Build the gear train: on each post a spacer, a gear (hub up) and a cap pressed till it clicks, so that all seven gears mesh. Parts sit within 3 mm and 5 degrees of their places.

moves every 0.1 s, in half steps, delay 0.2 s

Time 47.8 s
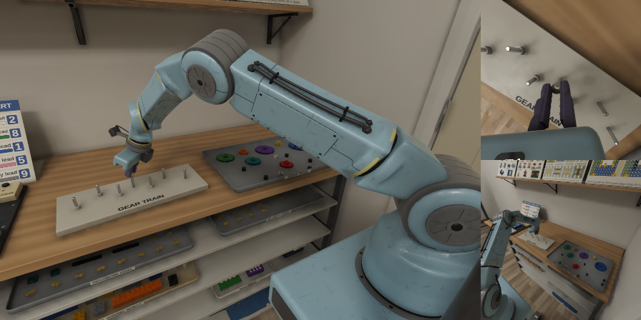C527 R414597413462592508521500598014e487513360

R500536500
R500542500
R500534500
R500522500
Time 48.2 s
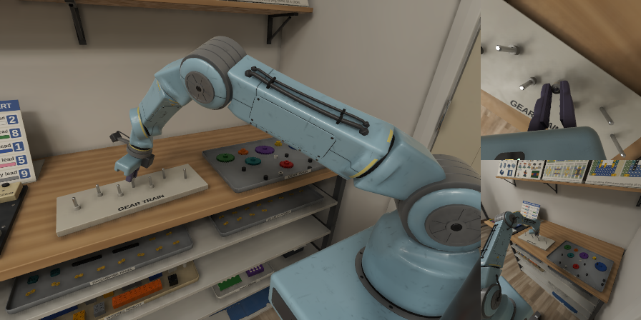C527 R414603413462592508521500598014e486516361

R500510500
hold
hold
R501500503498500499510
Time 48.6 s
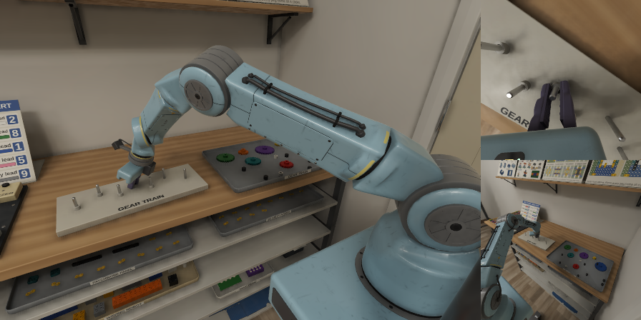C527 R414607413461592508521500598014e486518361

hold
R500500504
hold
hold
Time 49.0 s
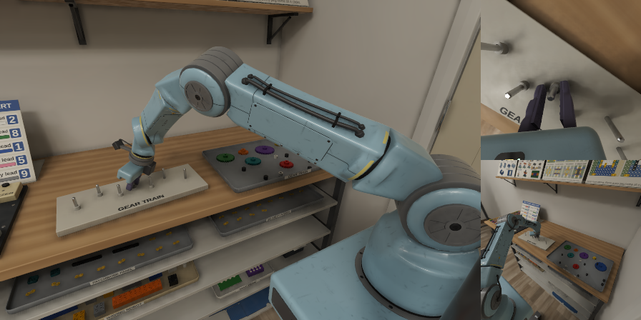C527 R414607414462592508521501598024e486518362

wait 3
R503484499
R504466500
R517448503
R535442508499502497500
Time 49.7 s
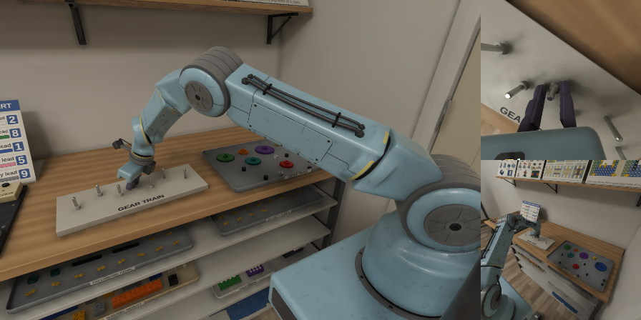C527 R415605414462592508521500598024e487516361

R567452517499504494500e535436505
R594476523500506493500e543436514
R612494529498508492500
R617500527496508491500
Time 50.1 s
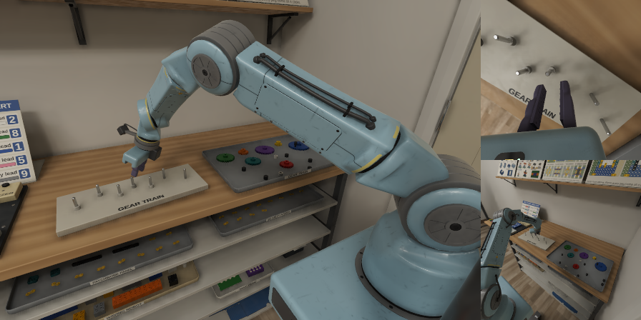C527 R425594416464593508523500597024e494503362

R620500529496508491500
R620502529498506492500
R619502528498506492500
R620502529496508491500
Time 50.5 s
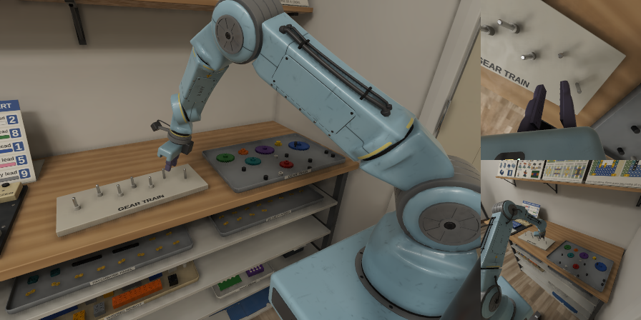C527 R451594423470595509528500596024e504492367

R623502529496508491500
R620502529496508491500
R620500529496508491500
R619500528498508492500
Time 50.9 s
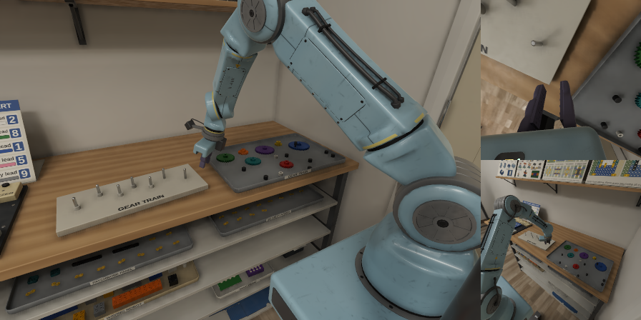C527 R477594429476597508533500594024e515486373

R621502528498508492500
R619502528496508491500
R620500529496508491500
R617502527495506492500
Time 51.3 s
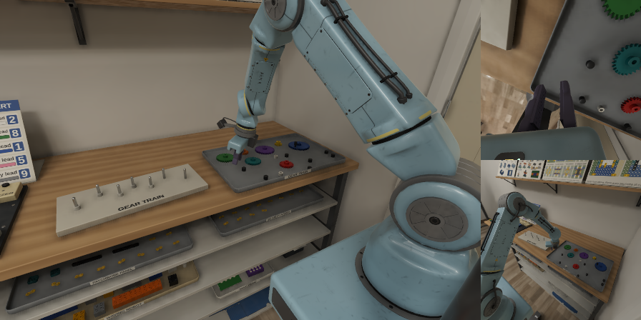C527 R503594435483598507539500592024e525483379

R613506527495506492500
R603514523497506493500
R577530517499506494500
R547544512498504496500
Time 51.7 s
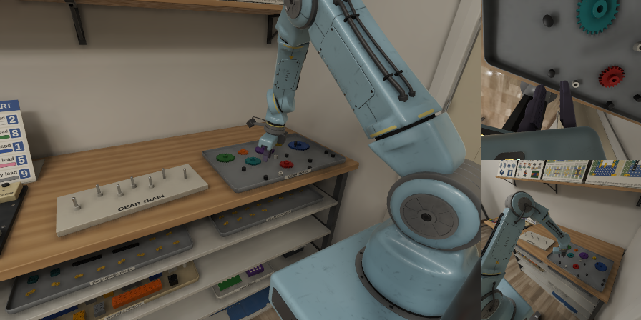C527 R528595441489599505543500590024e534482385

R520540505
R508528502
R500512500
hold
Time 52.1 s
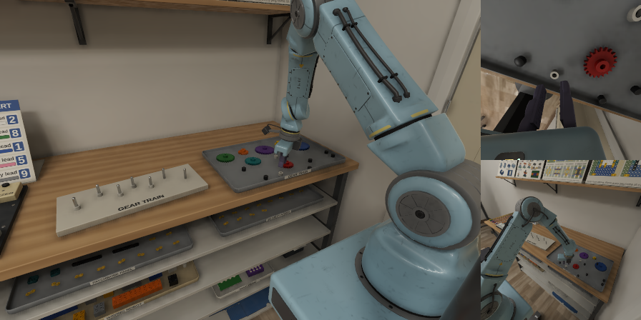C527 R537603443491599504545501589024e536487392

R500500500
hold
hold
hold
hold
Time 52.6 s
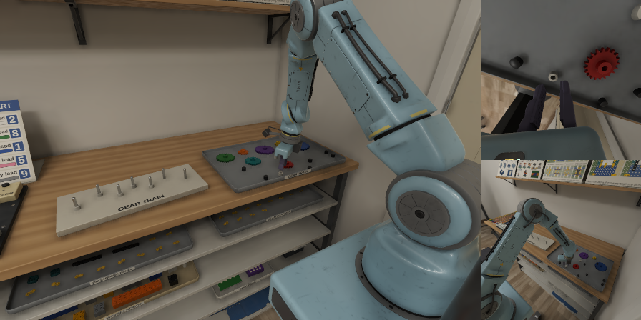C527 R537604443491599504545501589024e536487392

hold
R498508499
R497518498
R494528499
R492530498
R495526497
R498516496
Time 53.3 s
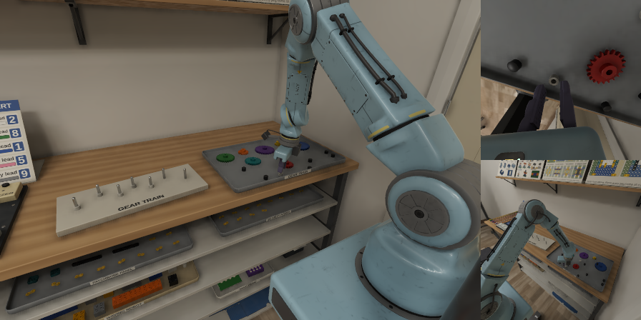C527 R536608442491600504545501589024e535491394

hold
R500502500
R500500500500500500476
R500500500
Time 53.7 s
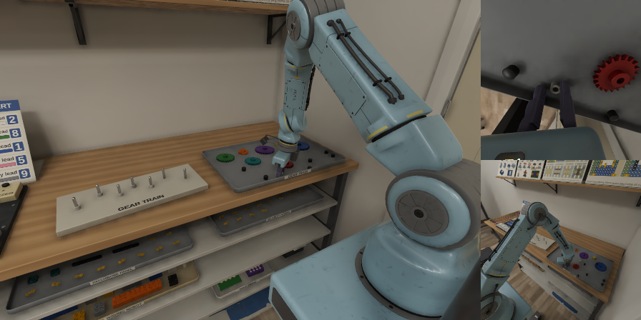C527 R535611442491600504545500589024e535492395

hold
hold
hold
hold
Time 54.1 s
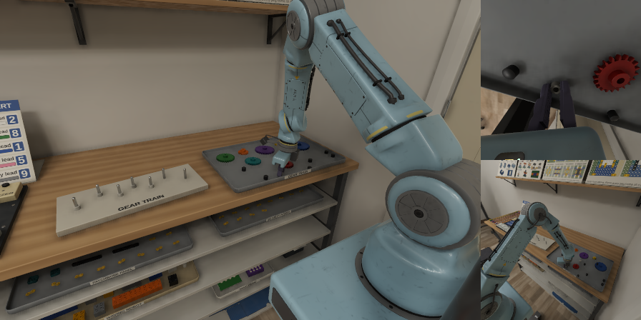C527 R535611442491600504545501589014e535492395

R500484500e505488491
R498464499e505476480
R492436498
R477422495500498500500
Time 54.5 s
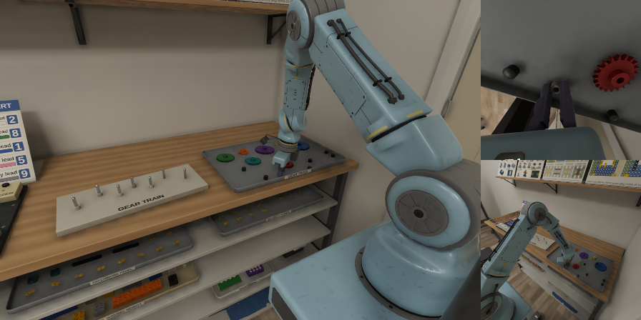C527 R535609442491599504545500589014e536489393

R444438489500496500500
R413464484500494500500
R389486481501492498500
R379498480500492500500
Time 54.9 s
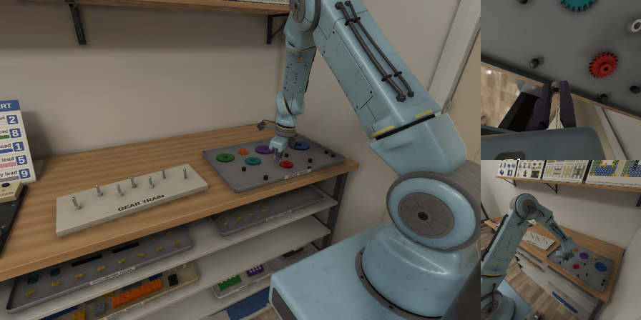C527 R527595440490599504543500590014e530483383

R371504477500490500500
R374504476500490500500
R372502475500490500500
R374502476500492500500
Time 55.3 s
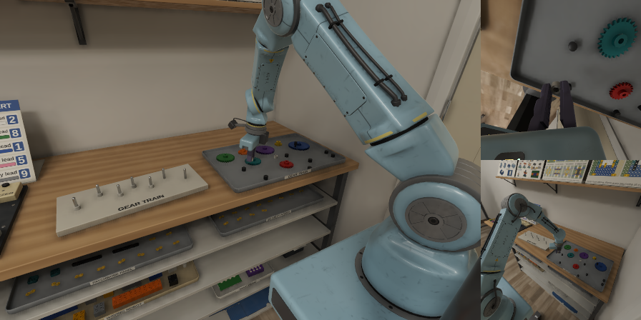C527 R501595436491600504537500593014e516487375

R373502478500492500500
R373504478502490501500
R375504477501490503500
R383502477499492502500
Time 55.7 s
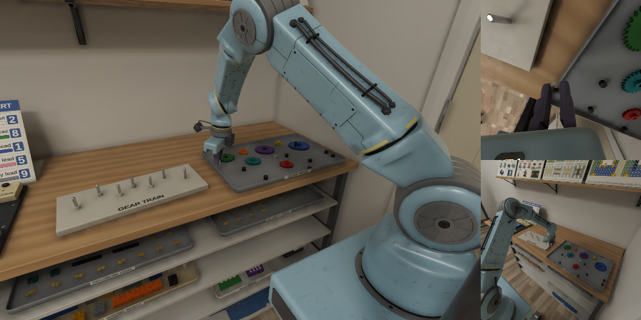C527 R473595431491600503531500595014e503496369

R398502482500492500500
R415502485500494500500
R445500490500496500500
R468500495
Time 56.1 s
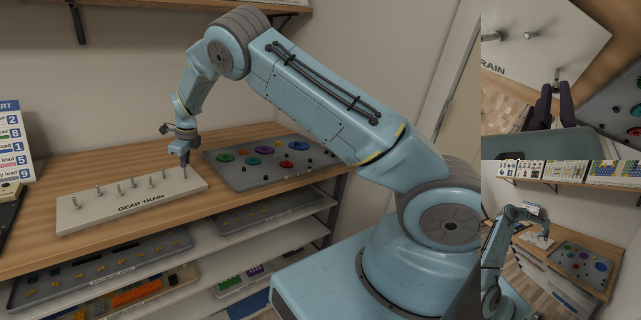C527 R449596426491600502525500597014e494506366

R483500497
hold
hold
R502500501
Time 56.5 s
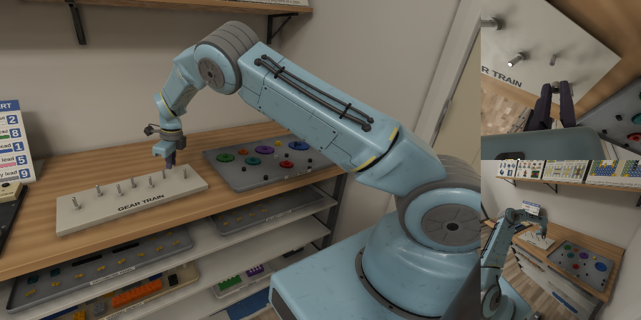C527 R442596425491600502524500597014e492509365

hold
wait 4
R492500502
R482502506
R471504508
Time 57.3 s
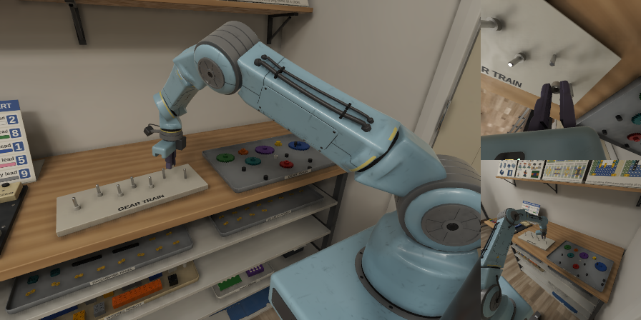C527 R441596425491600502524500597014e492509366

R469504509
R472504507
R483504504
R492506502
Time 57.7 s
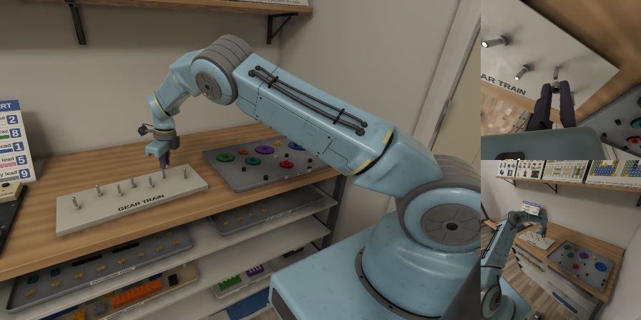C527 R436597427491600502524500597014e490515368

R497510501
R500518500
R500524500
R500534500
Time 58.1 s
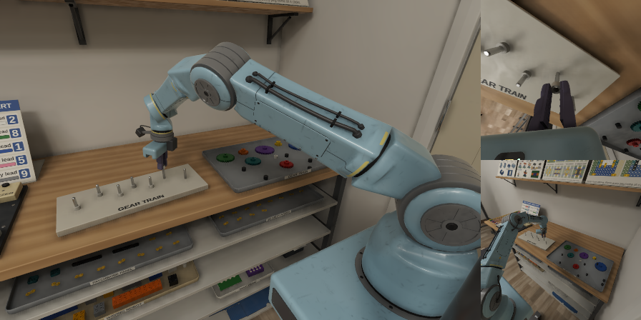C527 R435599427491600502524500597014e489518368

R500538500
R500534500
R500524500
hold
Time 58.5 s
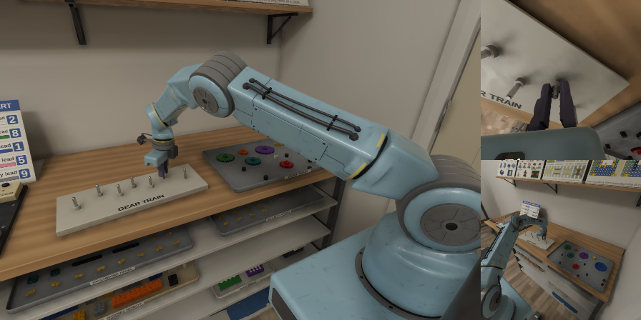C527 R435606427491600502524500597014e488522369

hold
R500500500
hold
R500500500500500500510
R501500503
hold
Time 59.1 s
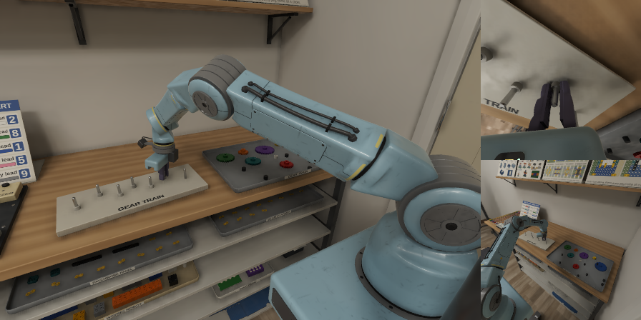C527 R435608427491600502524500597014e488522369

R500500504
hold
hold
R502500501
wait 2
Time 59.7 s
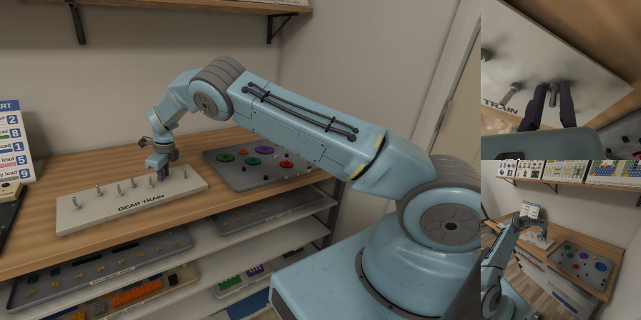C527 R435608428491600502524500597024e488523370

hold
R500484500
R502466501
R516446508501502503500
R536438515501506503500
